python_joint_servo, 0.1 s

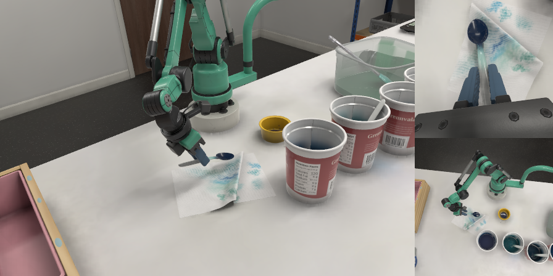R joints 50 31 136 16 111 38, 212 -185 931, -4 44 -90, 100 9 0, 13. Camera 737 -493 1370, -71 45 -54, 57 81 -8
arm.servo_j([0.877, 0.541, 2.370, 0.272, 1.942, 0.658])
arm.gripper.move(0.013)

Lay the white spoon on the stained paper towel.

arm.servo_j([0.872, 0.552, 2.364, 0.255, 1.943, 0.624])
arm.gripper.move(0.000)
